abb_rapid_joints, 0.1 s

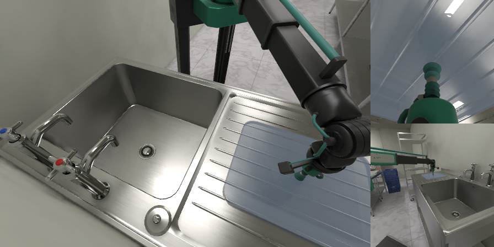R joints 13 84 204 204 0 -84 -109, 907 -205 294, 0 0 -100, -99 -10 0, 0. Torso joints 698. Camera 966 -541 763, -58 18 -79, 34 94 -4
MoveAbsJ [13.5,83.9,203.5,203.5,0.1,-84.0,-109.4], vmax, fine, tool0;
g_MoveTo 0.0;
Set_torso [698.4];

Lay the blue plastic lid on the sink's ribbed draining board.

MoveAbsJ [13.5,83.8,203.5,203.5,0.1,-84.0,-109.4], vmax, fine, tool0;
g_MoveTo 40.0;
